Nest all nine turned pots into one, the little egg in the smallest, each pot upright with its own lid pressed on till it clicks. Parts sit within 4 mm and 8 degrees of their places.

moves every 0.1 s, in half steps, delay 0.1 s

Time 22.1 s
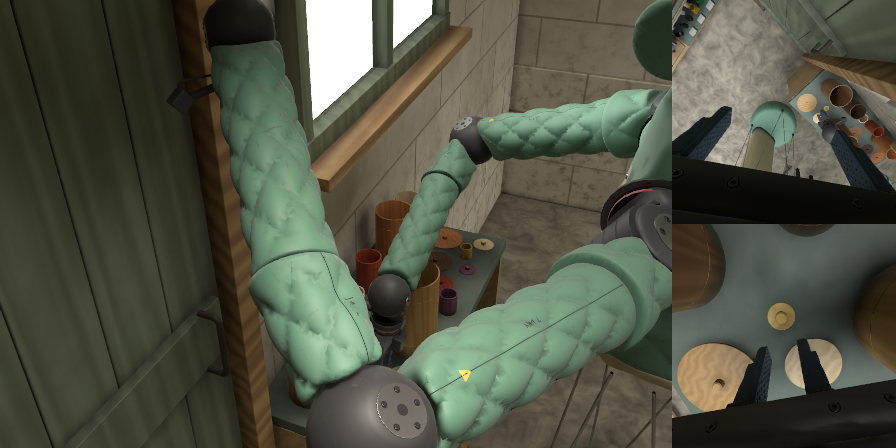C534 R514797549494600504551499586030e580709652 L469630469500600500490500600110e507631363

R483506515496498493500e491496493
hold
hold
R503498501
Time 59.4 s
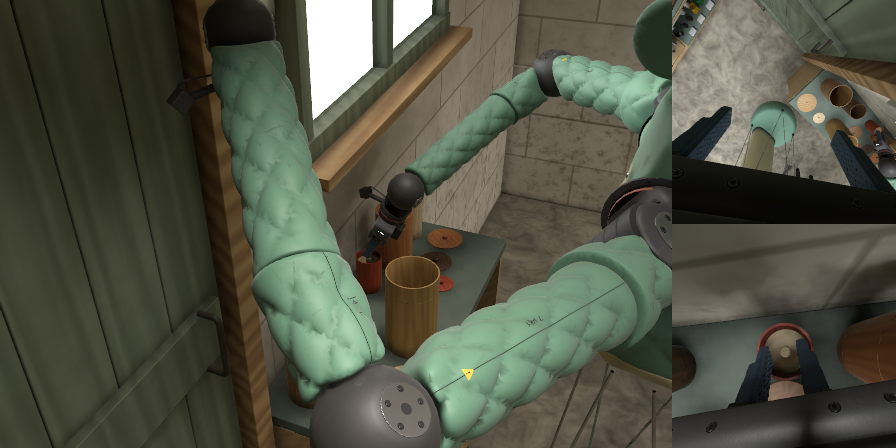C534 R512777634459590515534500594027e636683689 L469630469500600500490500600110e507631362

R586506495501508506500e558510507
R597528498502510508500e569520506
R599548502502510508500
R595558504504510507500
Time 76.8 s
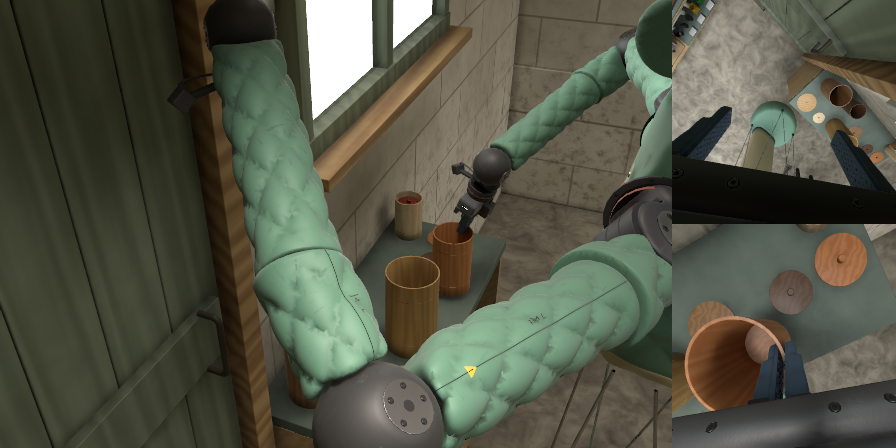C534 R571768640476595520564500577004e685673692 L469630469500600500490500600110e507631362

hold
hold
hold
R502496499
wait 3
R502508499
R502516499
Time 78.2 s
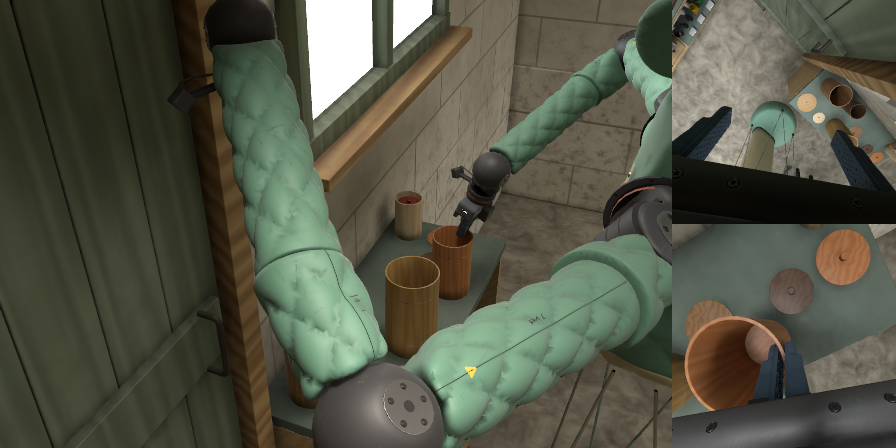C534 R571770639476595520564500577004e684674692 L469630469500600500490500600110e507631362

hold
hold
hold
hold
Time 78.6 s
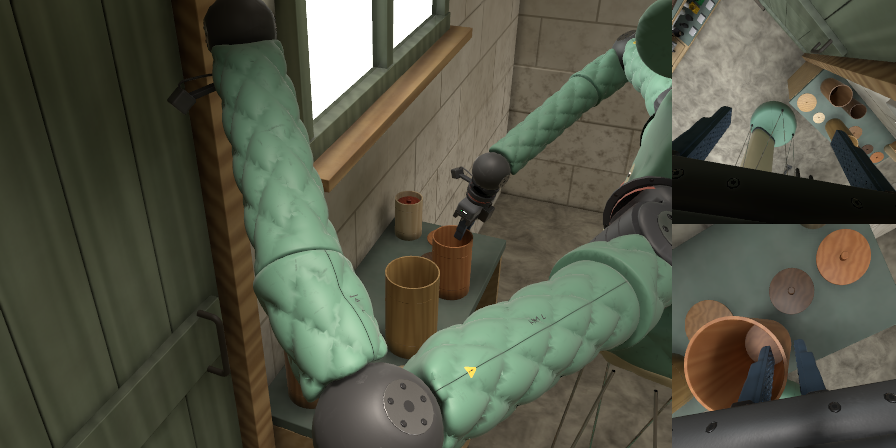C534 R571771639476595520564500577023e684675692 L469630469500600500490500600110e507631362

hold
R503490501
R503474501
R502458499
R501448495
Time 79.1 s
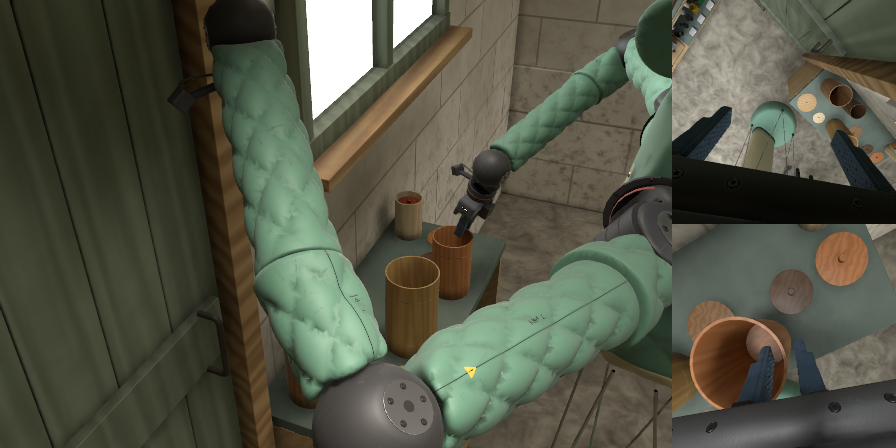C534 R571767639476595520564500577023e685674692 L469630469500600500490500600110e507631362

R497452479
R489460455500502500500e455500506
R481472430500504500500e423510508
R476482409e398522505
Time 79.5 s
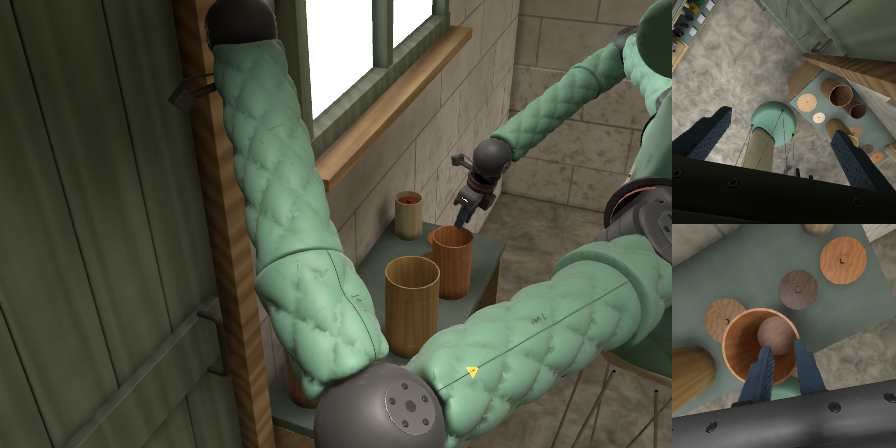C534 R569759633476595520565500576023e683672693 L469630469500600500490500600110e507631362

R474496399500502500500e384532502
R479510394500502500500e378544494
R483526394e379554489
R488536402501498502500e387558479
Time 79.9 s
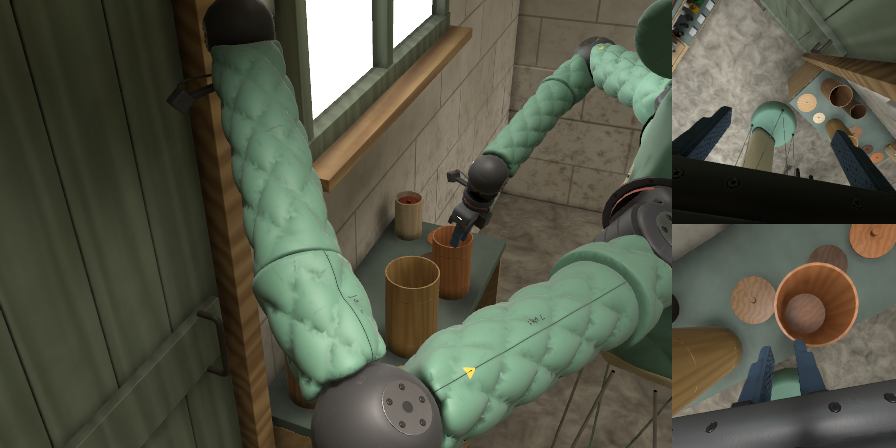C534 R564759612477595521566500575023e661678693 L469630469500600500490500600110e507631362

R493544402502496503500e393564473
R497550402503494505500e398570466
R498550403504494507500e401572459
R497550402507492508500e401578452
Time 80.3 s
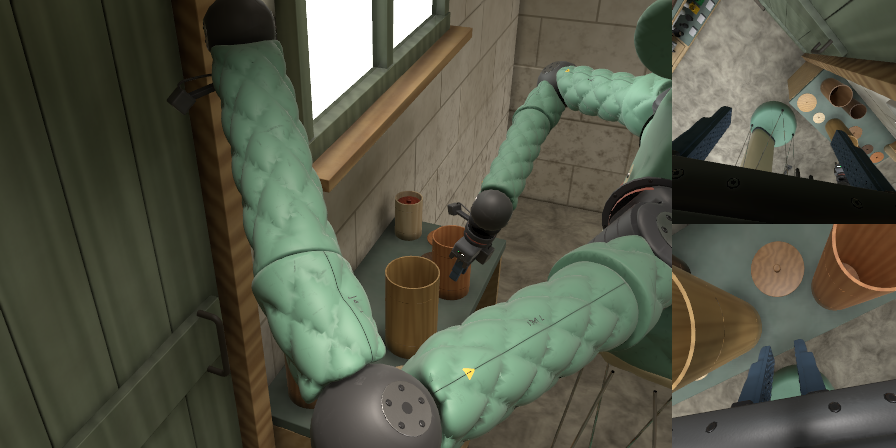C534 R562769591474594522564500577023e639691688 L469630469500600500490500600110e507631362

R488546407507492508500e404574445
R479546410506492510500e405568438
R467546413506494510500e406566433
R453546418506494510500e409560429
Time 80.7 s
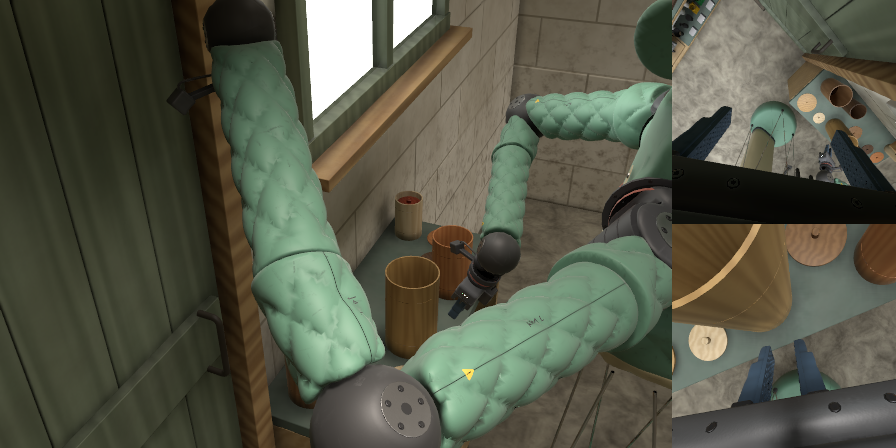C534 R558779571467591525559500580023e618707676 L469630469500600500490500600110e507631362

R440546424507492512500e413552429
R428546434507492512500e418540430
R423544446506492510500e430530437
R425540461506492510500e444518449
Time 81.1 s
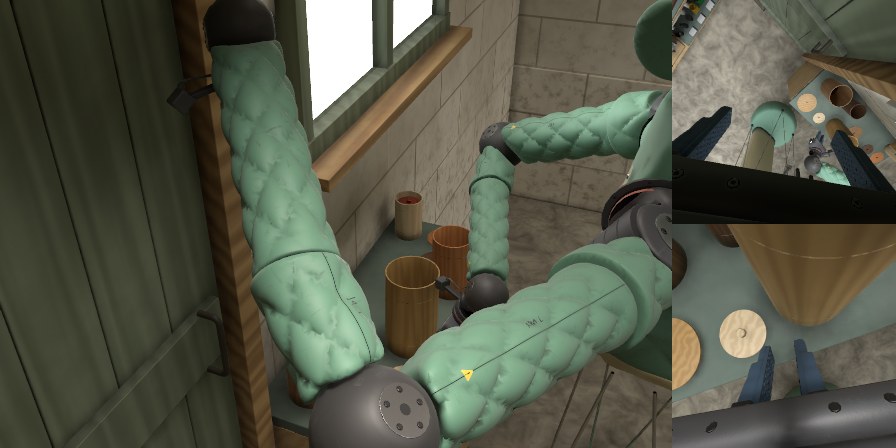C534 R544790556459587528556499583023e600719661 L469630469500600500490500600110e507631362

R430534472505492509500e455512459
R438526481502492508500e465504469
R454518490501494506500
R472510496
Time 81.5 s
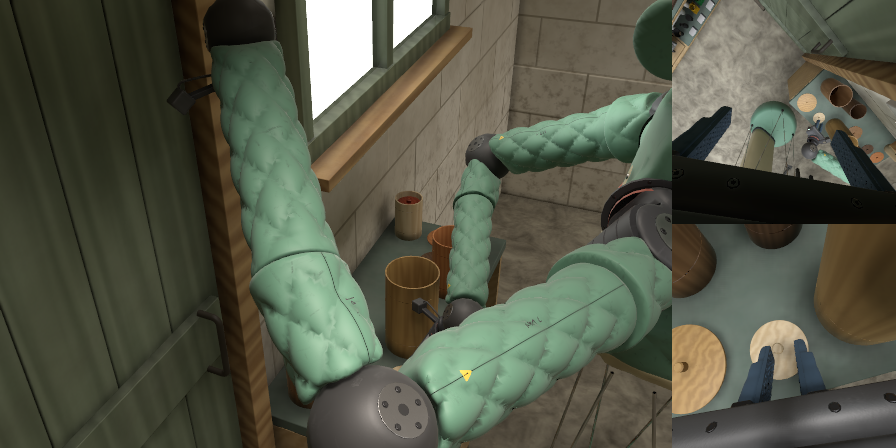C534 R530797550453583529551500586023e590722652 L469630469500600500490500600110e507631363

R487504498501498502500
R496500500
hold
hold
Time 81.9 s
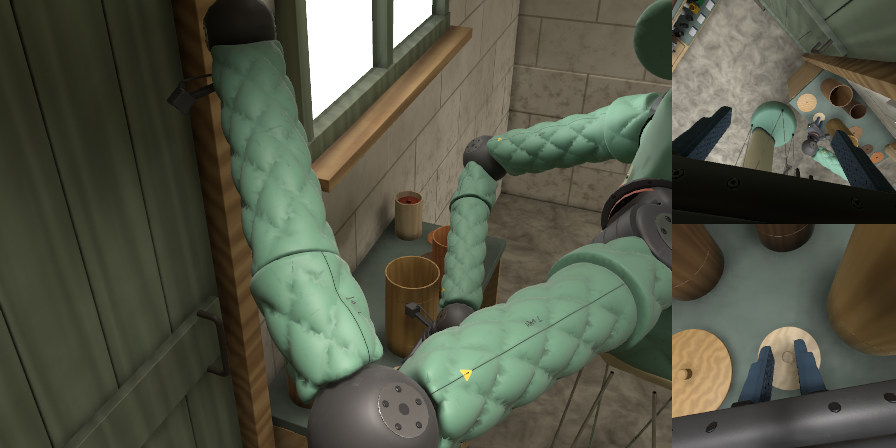C534 R527798550451583529550499587023e588722651 L469630469500600500490500600110e507631363

hold
hold
hold
R503496501
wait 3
R504510502500500500506
R504520502
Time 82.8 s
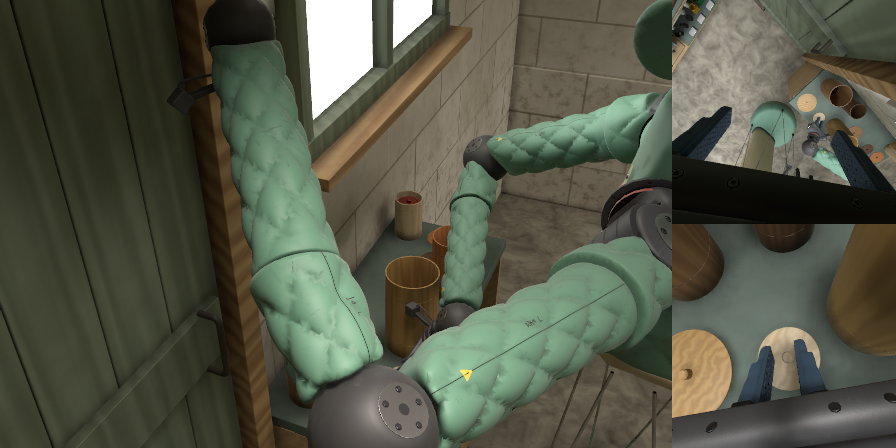C534 R527798550451583529550500587023e588722651 L469630469500600500490500600110e507631362

R503520501
R502512499e495502496
R503506501
hold
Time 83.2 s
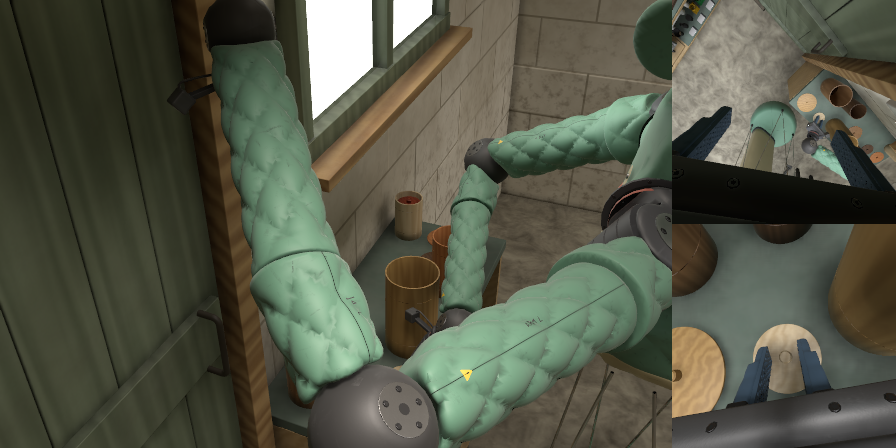C534 R527802550451583529550499587029e589724650 L469630469500600500490500600110e507631362

hold
hold
R503498501500500500470
hold
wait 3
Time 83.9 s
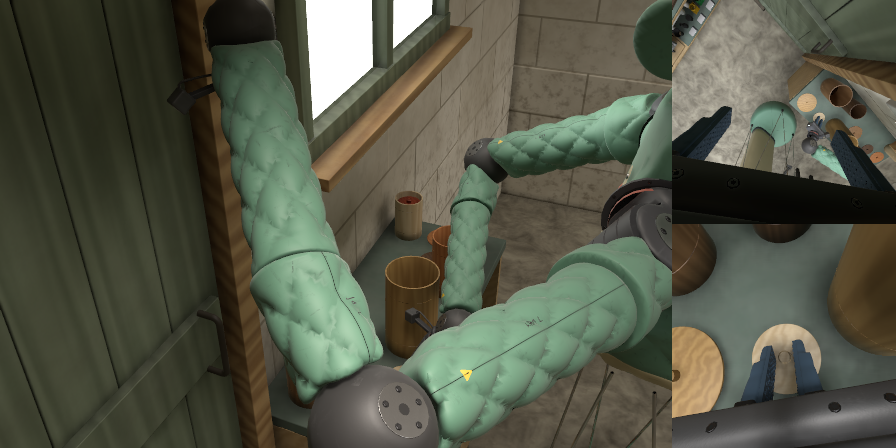C534 R527803550452583529550499587013e589724650 L469630469500600500490500600110e507631363

hold
R502488499
R502474499
R496448500498502501500e489480504
R486424499498506501500e479470503
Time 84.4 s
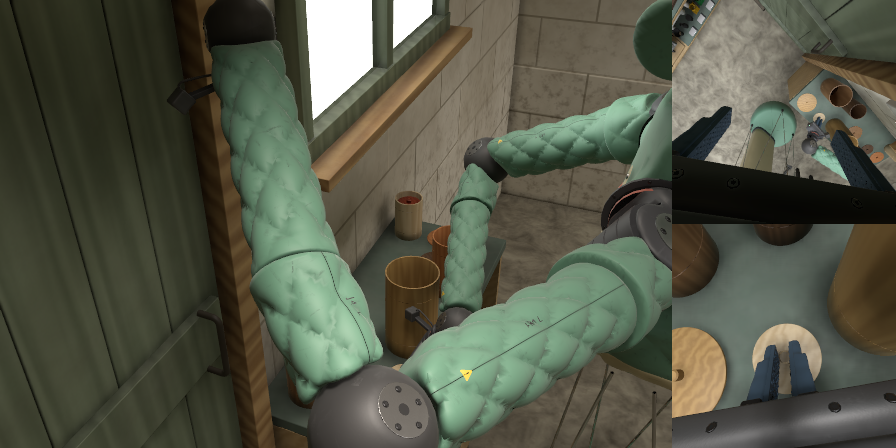C534 R527801550452583529550499587012e589723651 L469630469500600500490500600110e507631363

R472406500500512500500e468464498
R463400504500516500500e465464493
R451396515500516500500e468458498
R445402528500516500500e474456504
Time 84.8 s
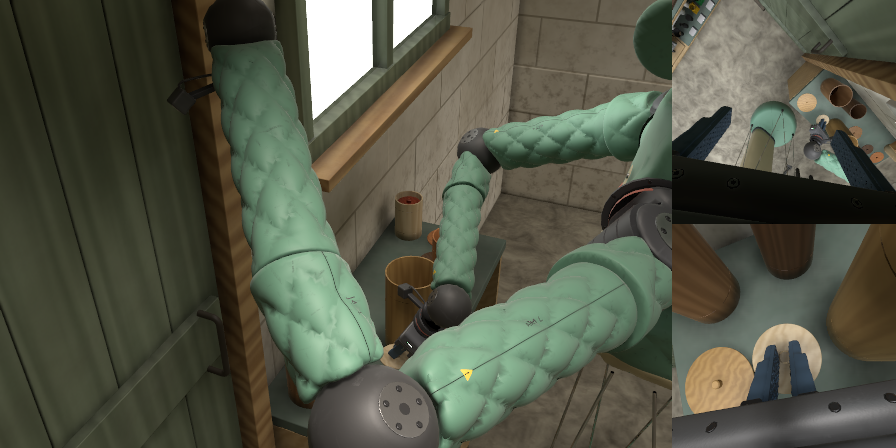C534 R521783550454583532556500583012e584716651 L469630469500600500490500600110e507631362

R444414547500512500500e486452515
R445426568501508502500e501448529
R451440585501504502500e519448544
R460454596e535452551
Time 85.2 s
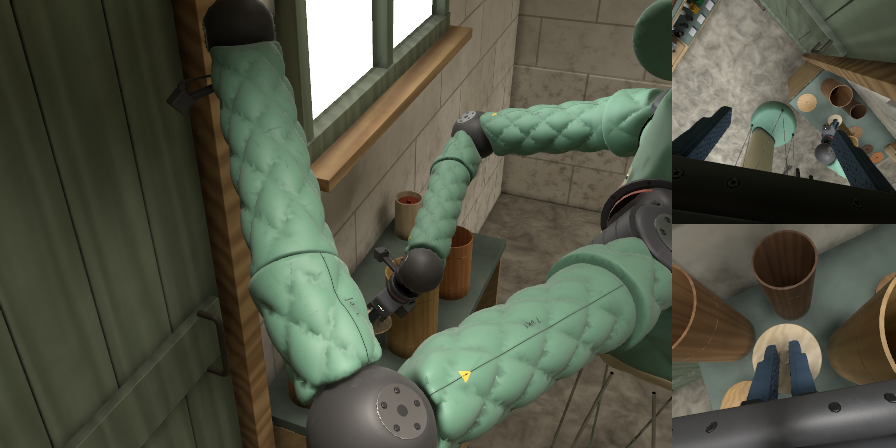C534 R509765560457583536564500577012e582706655 L469630469500600500490500600110e506631363

R472468605500498500500e550456556
R486478613500494500500e565458561
R501488611500494500500e574466561
R514492613500494500500e582468558
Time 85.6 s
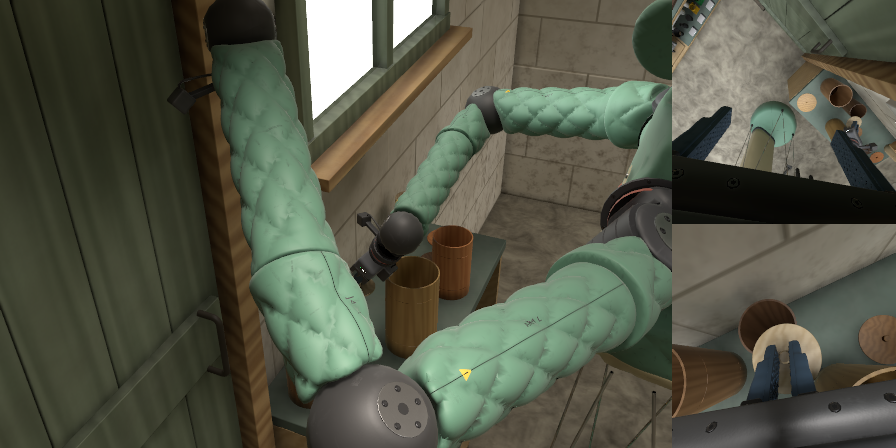C534 R502758581456583535563500578012e593696668 L469630469500600500490500600110e507631362

R526498610e588476554
R536504611501496502500e596478552
R541506611501496502500e599478548
R542506610500496500500e598476544
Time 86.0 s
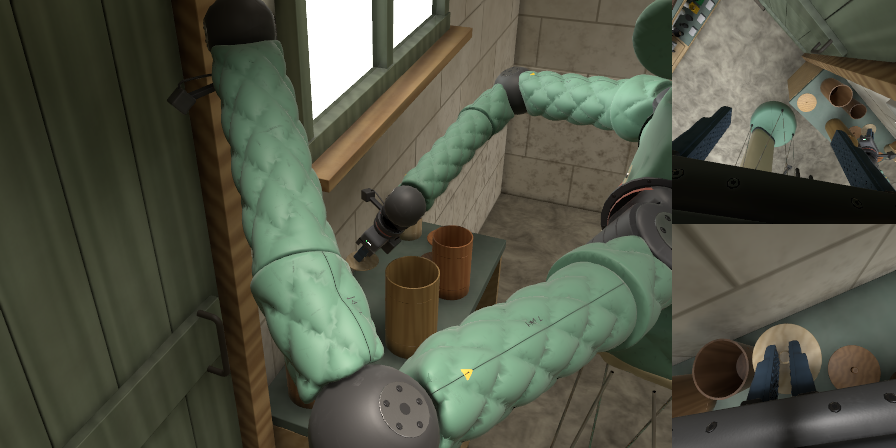C534 R507758605455583534560500580012e612689680 L469630469500600500490500600110e507631362

R543506607500496500500e596478536
R544506609500496500500e598476532
R543506607500496500500e595476527
R543506612500496500500e592476522
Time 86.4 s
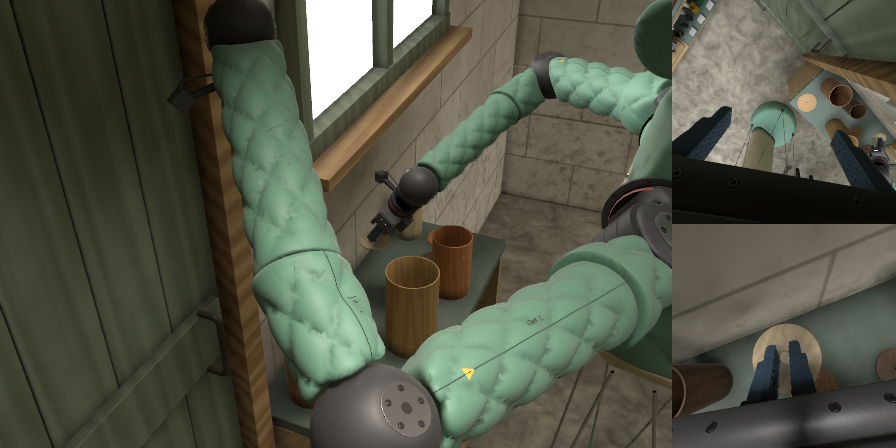C534 R515760627454583532557500582012e634684689 L469630469500600500490500600110e507631362

R542506605500496500500e586480516
R542508610500496500500e584478512
R541508608500496500500e578478509
R541508608500496500500e573484505
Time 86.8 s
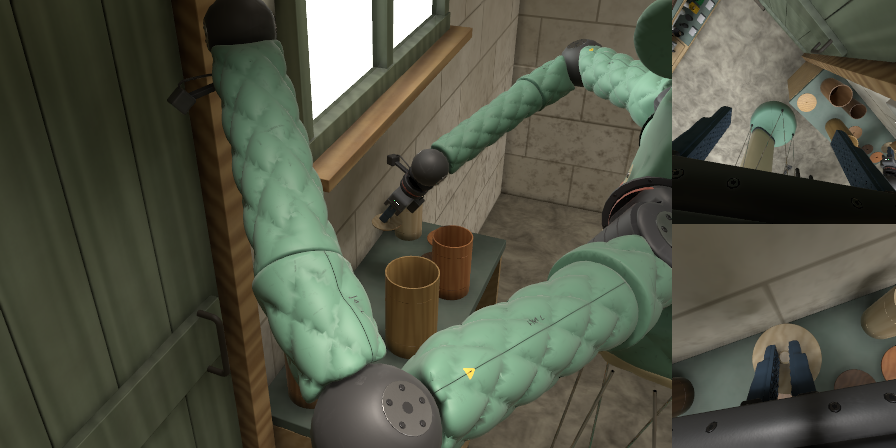C534 R524762650453583531555500584012e655678693 L469630469500600500490500600110e507631362

R542510610500496500500e569484503
R542512605e561484501
R541516604500498500500e551484500
R541518599500496500500
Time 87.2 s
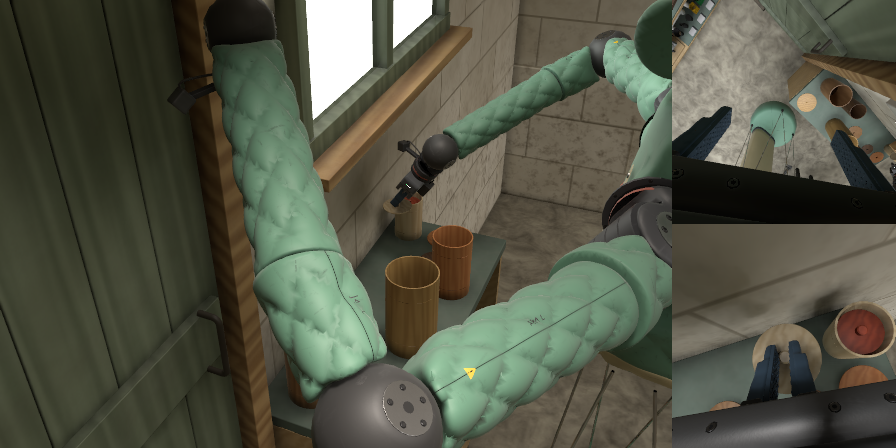C534 R532764673452583529552500585012e672674693 L469630469500600500490500600110e507632362

R536518588
R530518570501498502500
R521514550
R515508533
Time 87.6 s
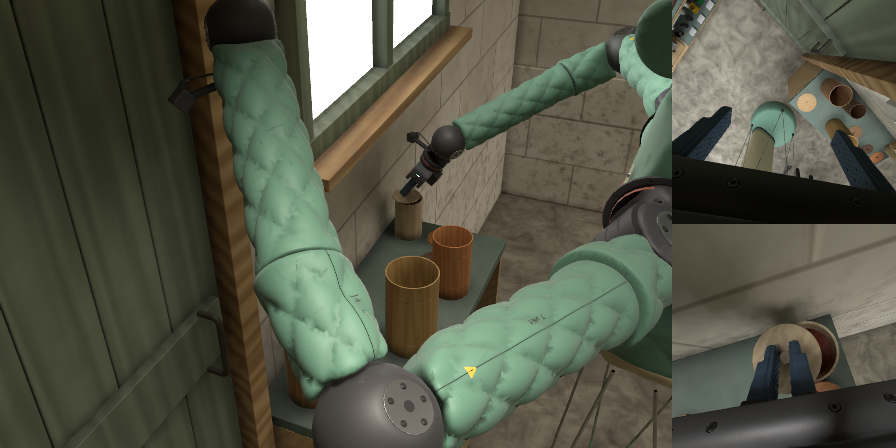C534 R539769691451583528550500586012e681672693 L469630469500600500490500600110e507631362

R508502516
hold
R502498499
R503498498500498500500
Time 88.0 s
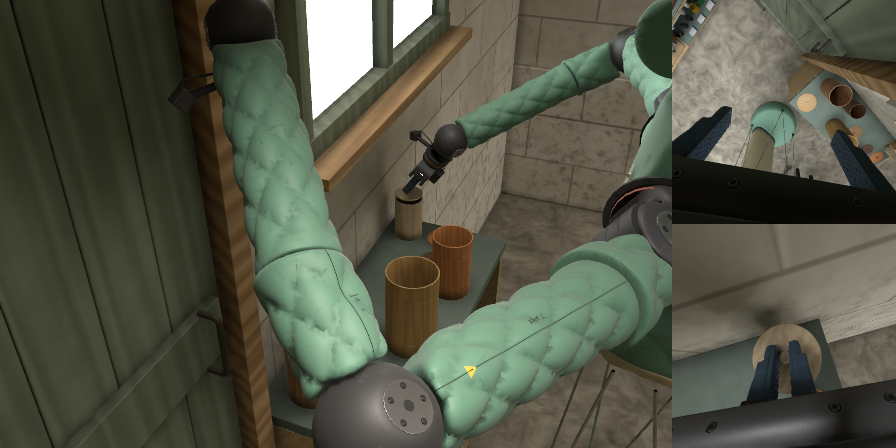C534 R541770696451582529550500586012e683672692 L469630469500600500490500600110e507631362

hold
hold
hold
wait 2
R500496496
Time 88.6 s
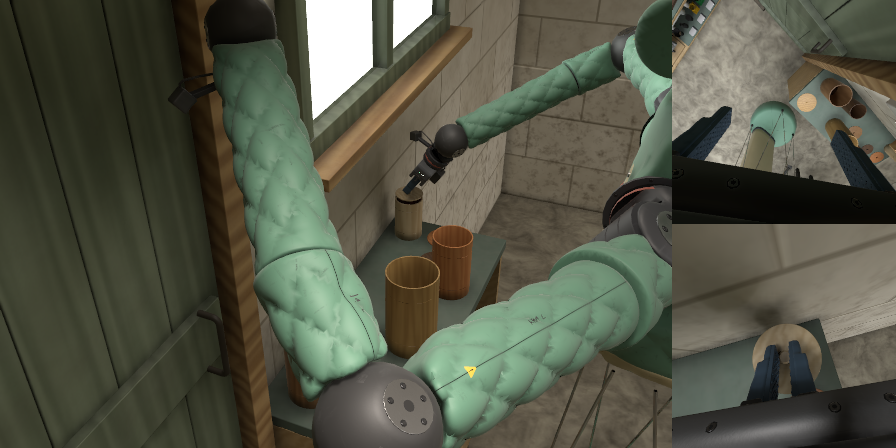C534 R541770696451583528550500587012e683672692 L469630469500600500490500600110e507631362

hold
hold
hold
R502504499
R502510499
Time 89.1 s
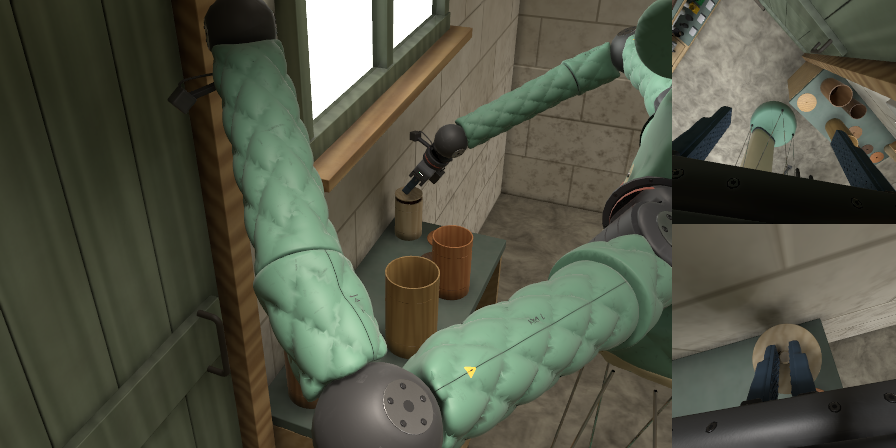C534 R541770696451583528550500587012e683672692 L469630469500600500490500600110e507631362

R502512499
R502510499
R502510499
R502512499e480502502
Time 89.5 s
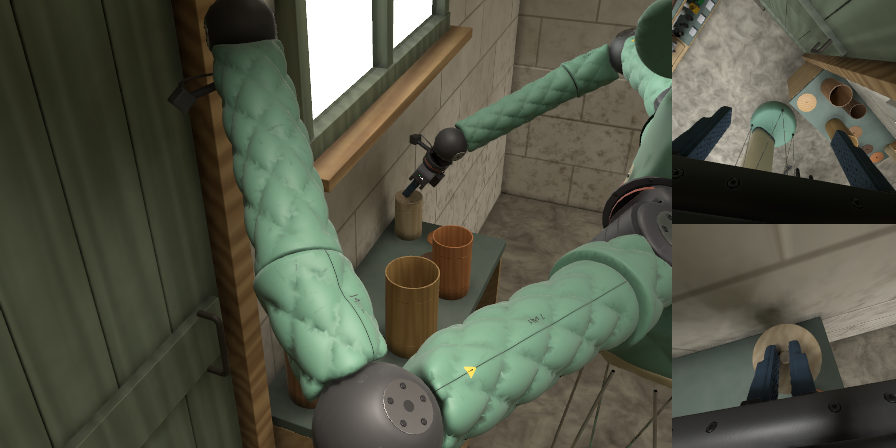C534 R541773696451583528550500587012e682674692 L469630469500600500490500600110e507631362

hold
R502510499499500498500
hold
R502508499
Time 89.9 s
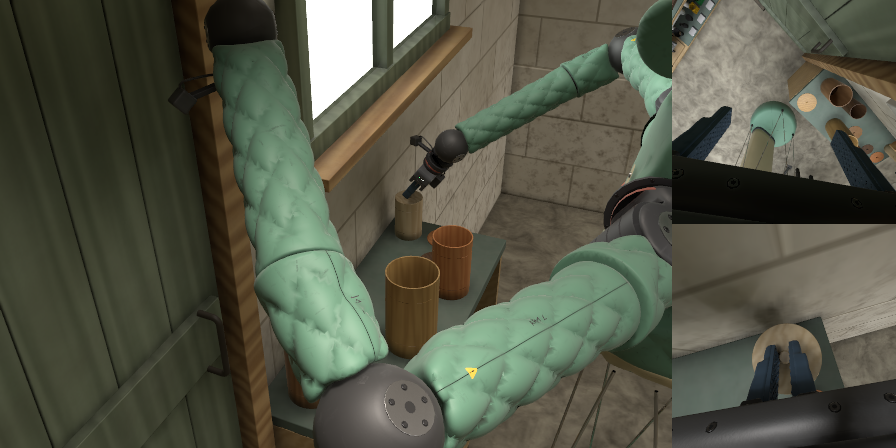C534 R541774696451582528550500587012e682673693 L469630469500600500490500600110e507631362

R502506499
R502496499
R501482497
R495466484
R490456468
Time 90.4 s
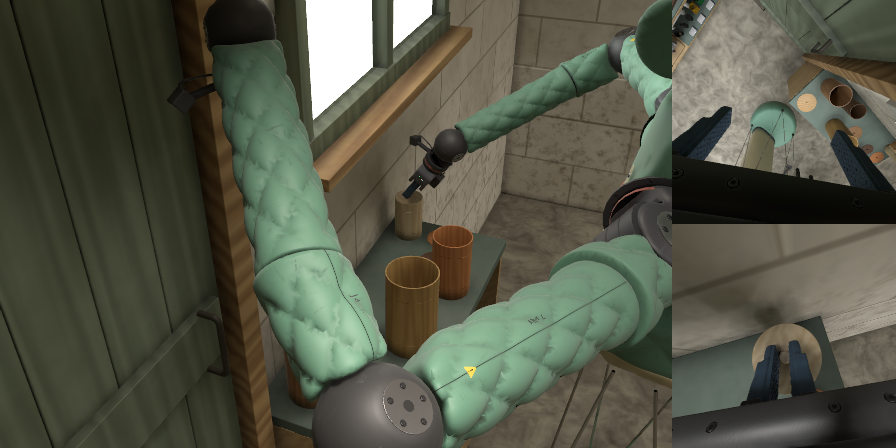C534 R541773696451583528550500587012e682673693 L469630469500600500490500600110e507632362

R483454445
R476456426
R470458411e452500505
R465458407500498500500
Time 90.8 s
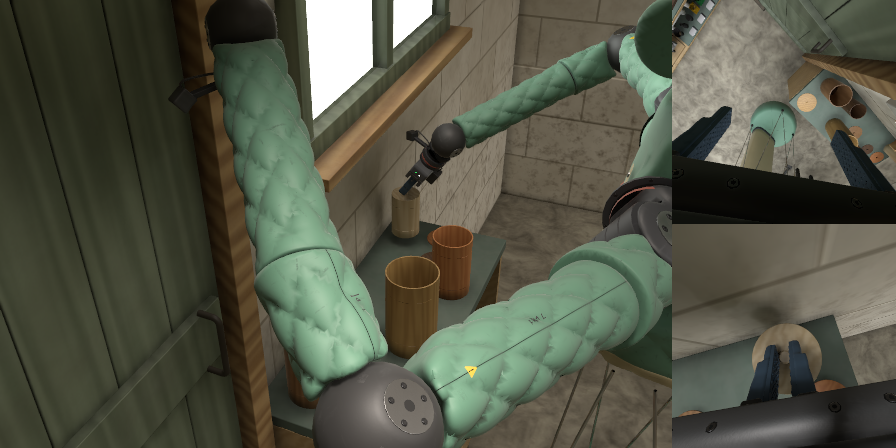C534 R538765685451583528550500587012e680672693 L470630469500600500490500600110e507631362

R463458403
R467460401
R469458402e431504502
R468456400e426504500
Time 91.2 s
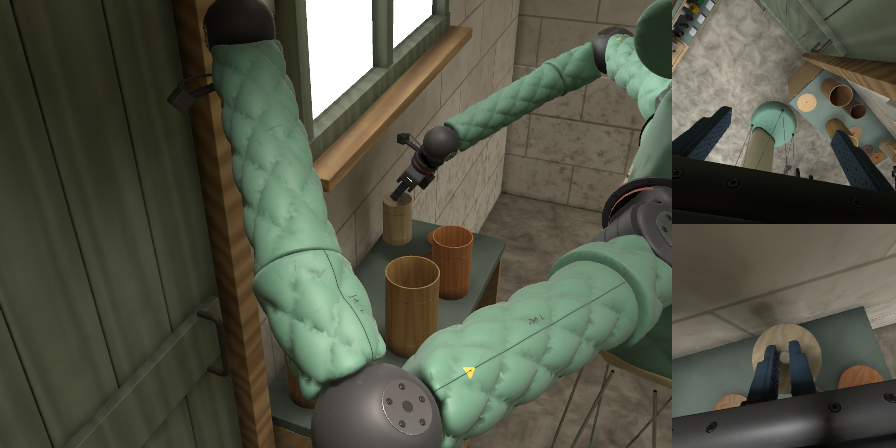C534 R530757666452583528549500587012e670673694 L469630469500600500490500600110e507631362

R467458401500498500500e423504500
R466460399e414506496
R466460404e412506492
R466460404501498502500e409506489
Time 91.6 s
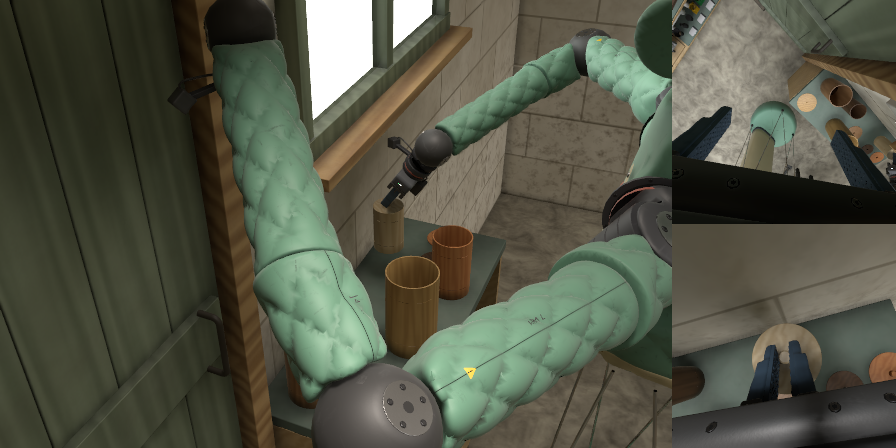C534 R523749645451583527548499588012e654673693 L469630469500600500490500600110e507631362

R468458403e408502487
R469458405e406502484
R469456402498498501500e400500476
R469458402e400500473
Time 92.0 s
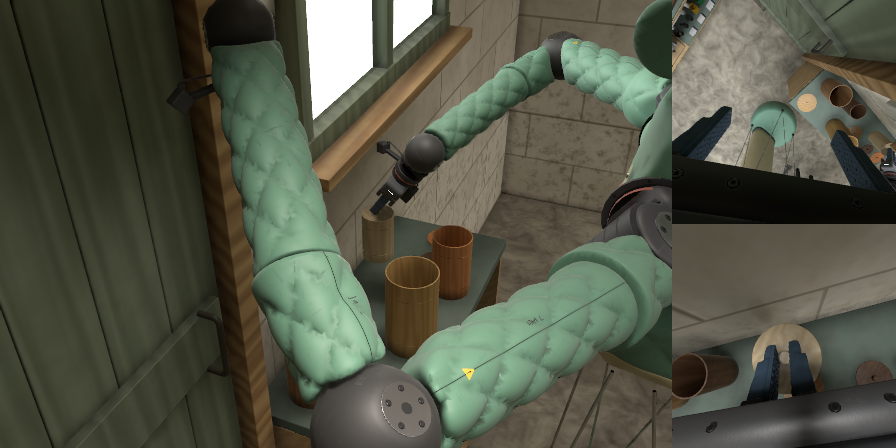C534 R515741624451583527548499588012e636673691 L469630469500600500490500600110e507631362

R468458403e397500468
R466464404e393502461
R460474403e389504455
R458484406e393510450
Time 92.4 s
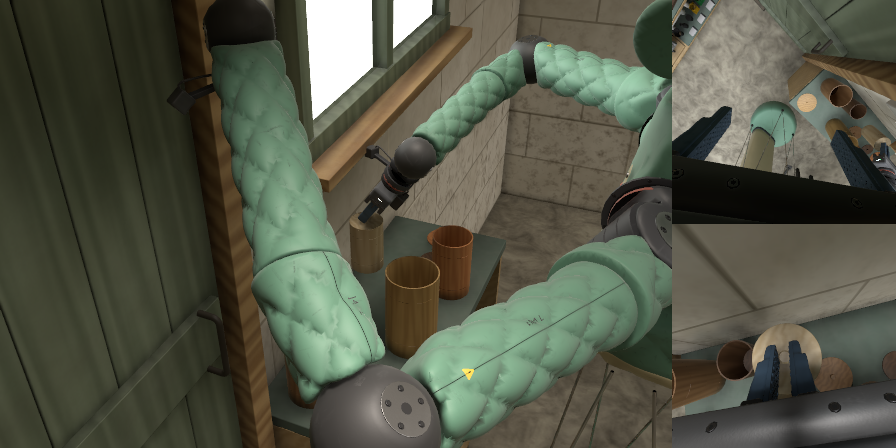C534 R507733604450583527547500588012e615673685 L469630469500600500490500600110e507631362

R451494415e397512445
R447504431500502500500e410520447
R448508452500504500500e426516454
R458510472499504503500
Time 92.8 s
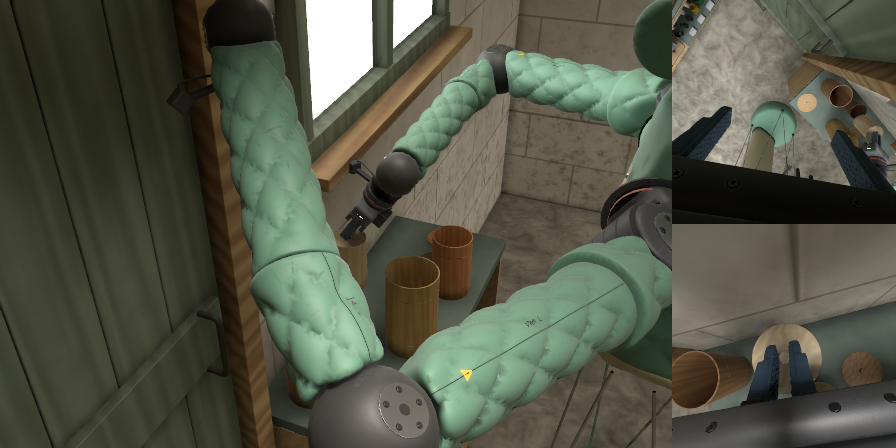C534 R496732586451583527548499588012e595675675 L469630468500600500490500600110e507631362

R468506486499502503500
R481502492
R493498500
R500498500500500500500
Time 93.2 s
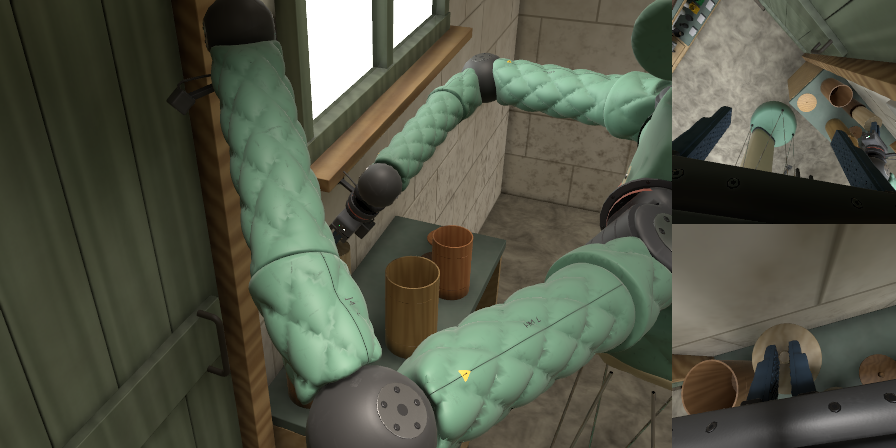C534 R489734582451583528549500587012e588677670 L469630469500600500490500600110e507631362

R503496501
hold
hold
hold
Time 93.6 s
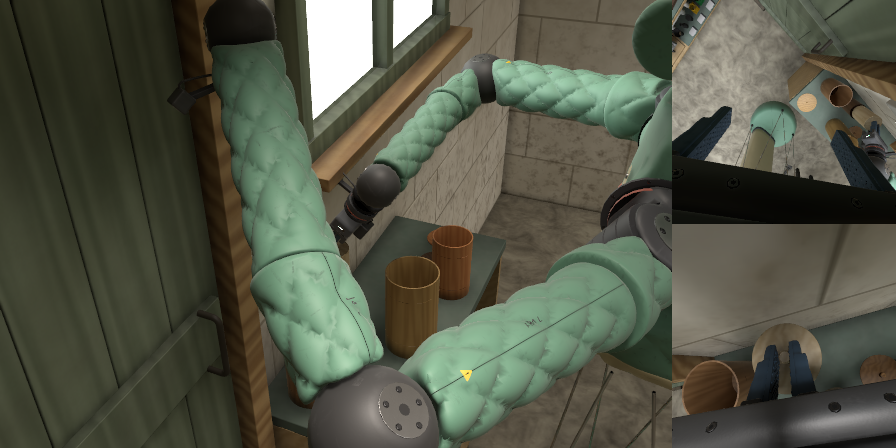C534 R488735582451583528549500587012e587677669 L469630469500600500490500600110e507631362

R504496502
R507496503
hold
hold
R503494501
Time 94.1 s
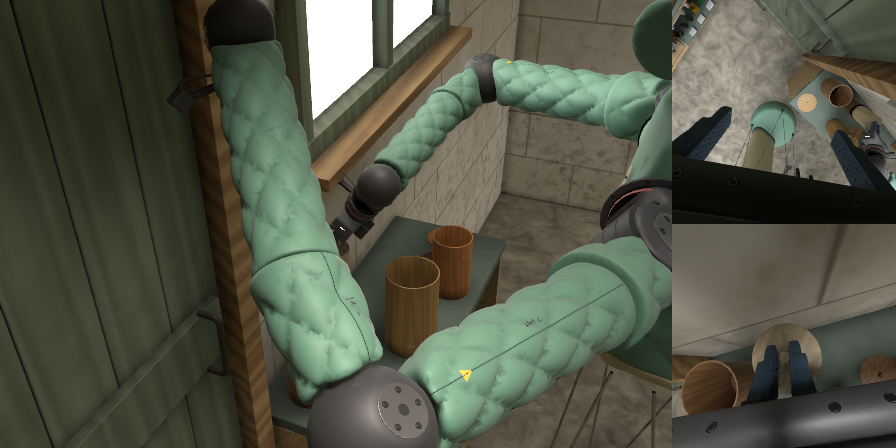C534 R489735582451583528549500587012e588677670 L469630469500600500490500600110e507631362

hold
R503498501
R505504497501502502500
R505510497
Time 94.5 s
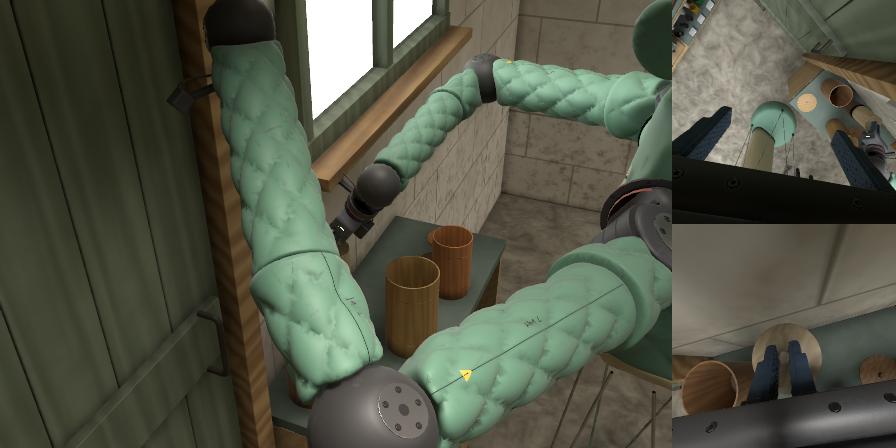C534 R489735582451583528550500587012e588677670 L469630469500600500490500600110e507631362

R503516498501500502500
R503528501e496518493
R504542500e495522491
R504562500e496534489
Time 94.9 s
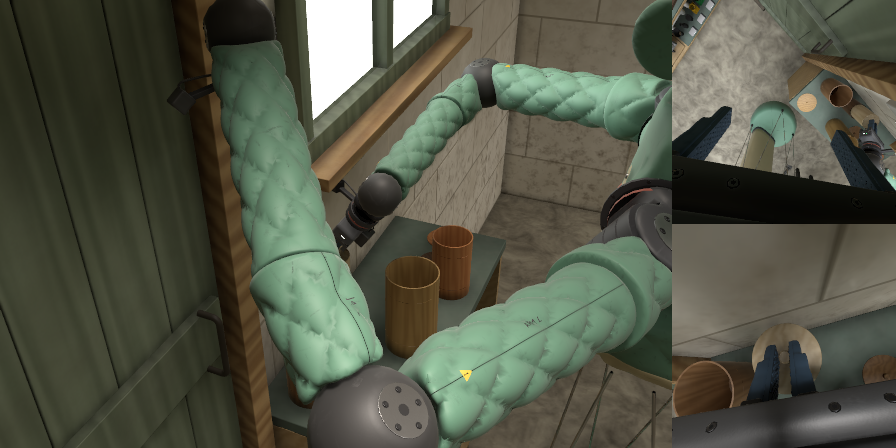C534 R489740582451582529550500587012e587680669 L469630469500600500490500600110e507631362

R503580501e495546484
R503592501e497552483
R505590501e500552484
R505580501e500548484
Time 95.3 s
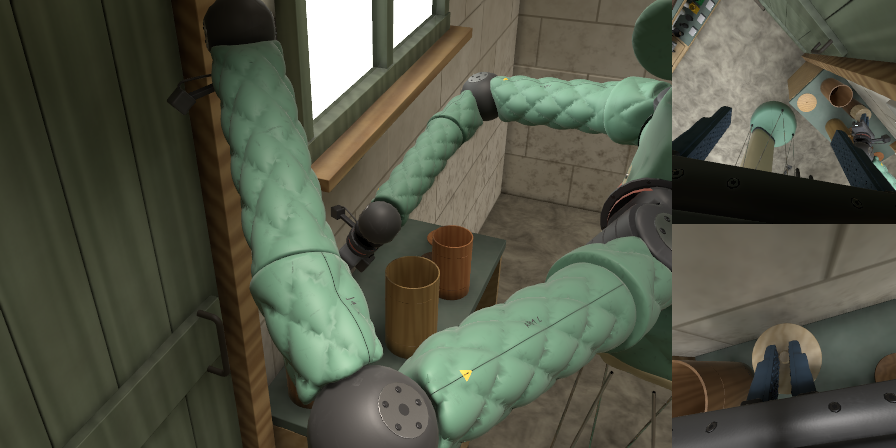C534 R488758582451582529550500587012e588688667 L469630469500600500490500600110e507631362

R505564501e498538485
R504544500
R503526501
R503512501
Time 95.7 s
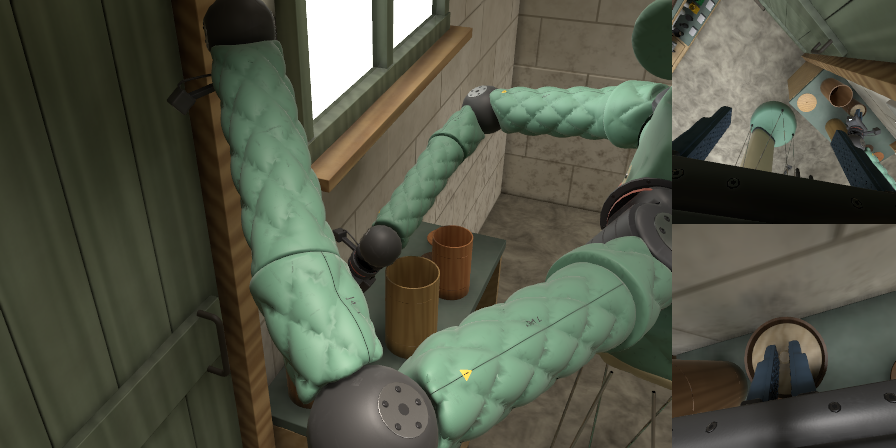C534 R489771582451582529550500587012e588696665 L469630469500600500490500600110e507631362

hold
hold
R503498501500500500515
hold
hold
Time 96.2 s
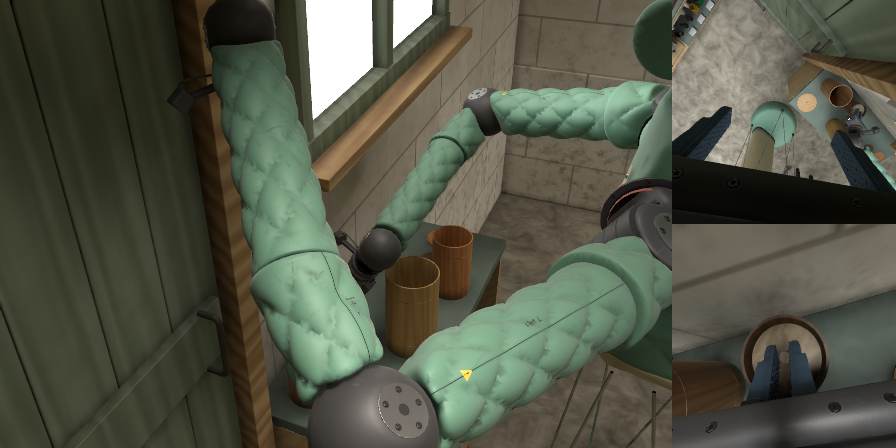C534 R489772582451582529550500587014e589697665 L469630469500600500490500600110e507631362

hold
R503494501
R503480501
R503464501
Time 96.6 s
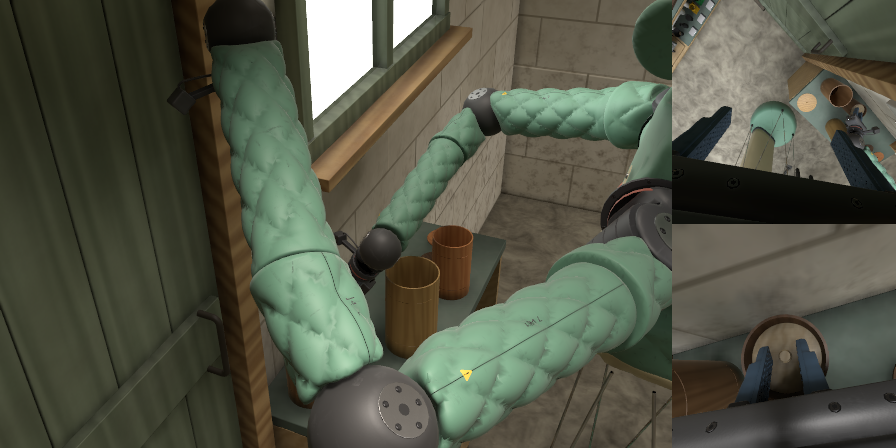C534 R489772582451582529550500587027e589697665 L469630469500600500490500600110e507631362

R508454509498498497500e502474511
R514452524495494491500e513462522
R525462546492486486500e537458538
R536480565490480480500e557460548
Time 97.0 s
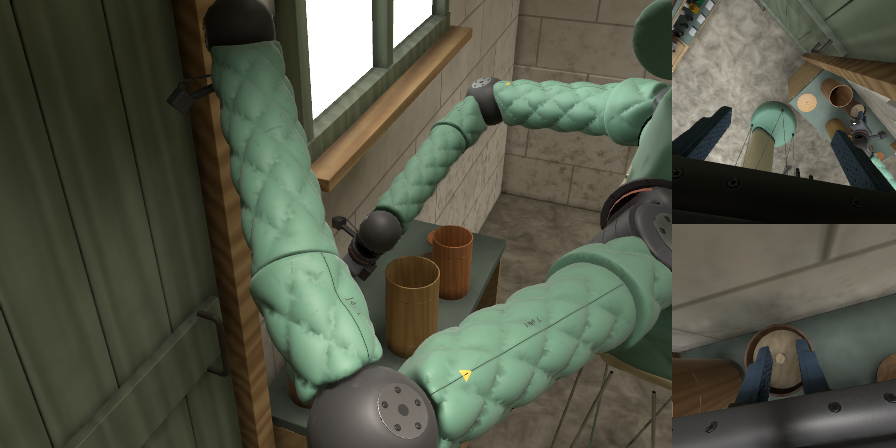C534 R490763585453585525547500588027e591691668 L469630469500600500490500600110e507631362

R546498584489474478500e577464554
R554510594491468482500e588466554
R557524596495464487500e593472550
R559528595498462492500
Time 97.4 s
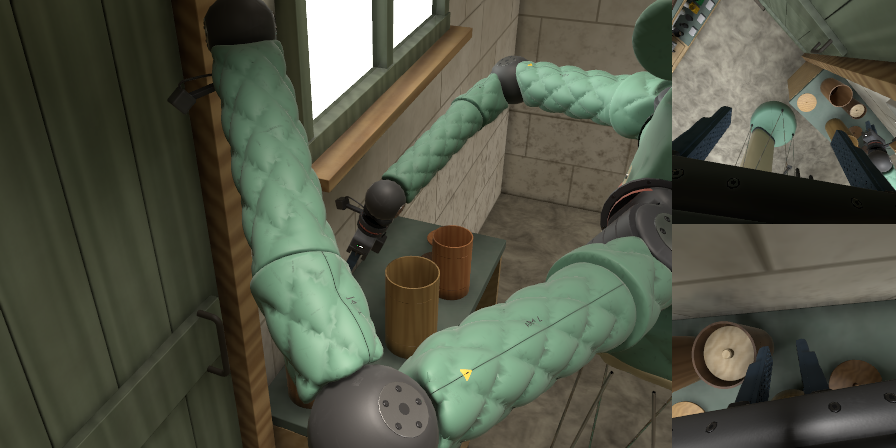C534 R500764602461592511528500596027e607683680 L469630469500600500490500600110e507631362

R559534591499462494500
R558536593500462496500e586484530
R558536593500464496500e578478525
R558534593501464495500
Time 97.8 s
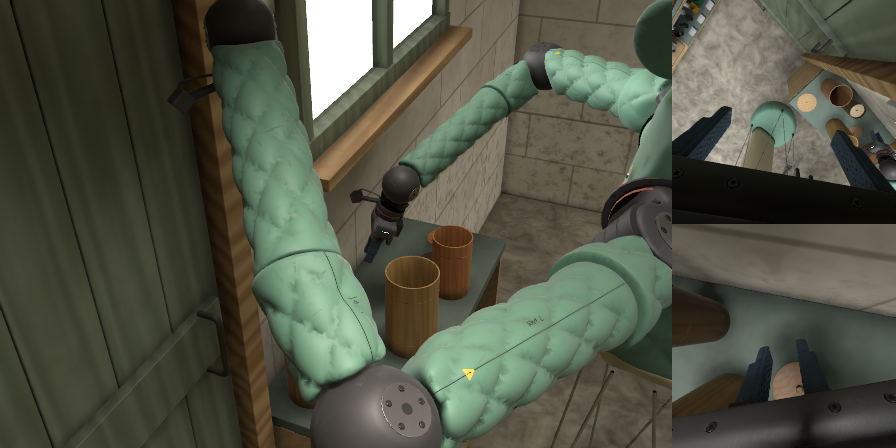C534 R512772622464593500500500600027e628679688 L469630469500600500490500600110e507631362

R559536595501464495500
R562538591501464495500
R566538587501464497500e559492509
R571540583499464498500e558492507
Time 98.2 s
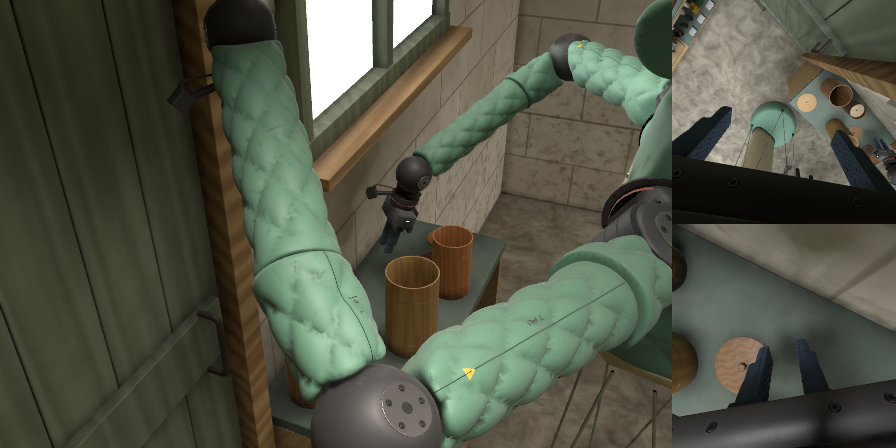C534 R524780641468595492475500597027e645675692 L469630469500600500490500600110e507631362

R578544579500464500500e561498505
R584544566500464500500e560502504
R587544548500466500500e557506501
R591544534500470500500e551504500
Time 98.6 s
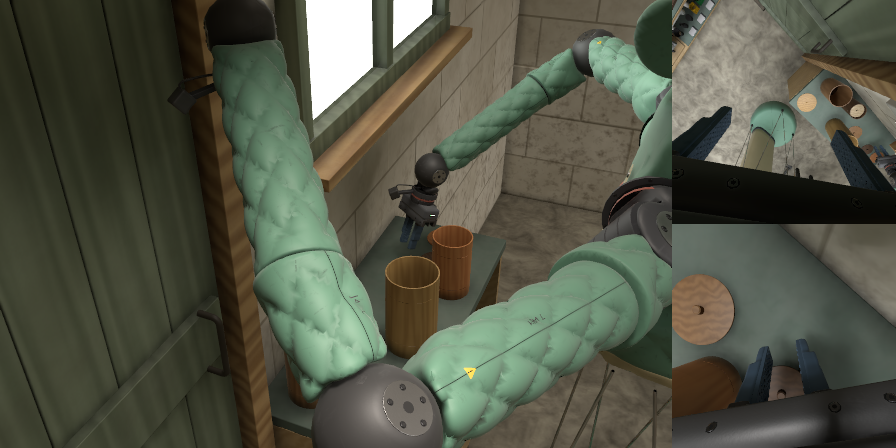C534 R541789656472595484450500587027e660673694 L469630469500600500490500600110e507631362

R577538512500476500500
R562530498502482499500
R543522490502488499500
R524512490502494499500
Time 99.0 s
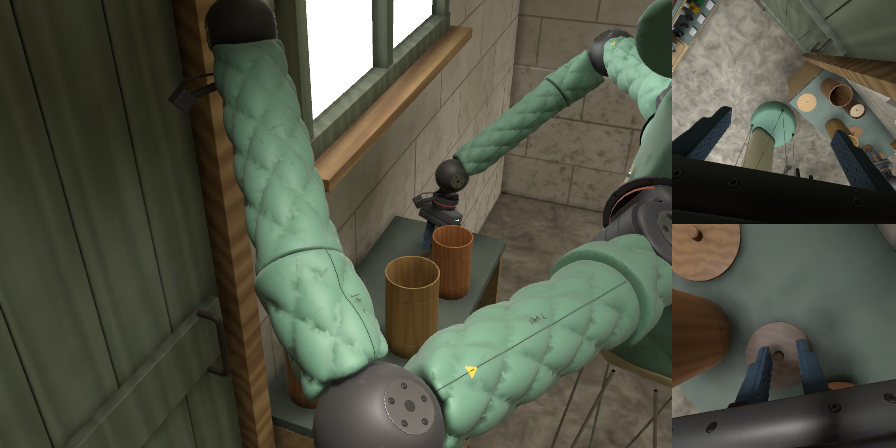C534 R556797658475595480437500578027e671674693 L469630469500600500490500600110e507631362

R509504492
hold
hold
hold
hold
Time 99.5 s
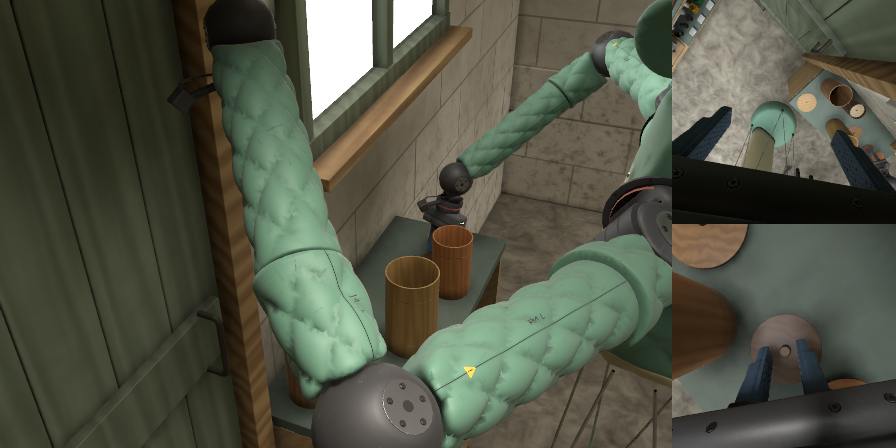C534 R557799658476595480436500577027e672675693 L469630469500600500490500600110e507631362

hold
hold
R501498497
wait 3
R504508500500500500503
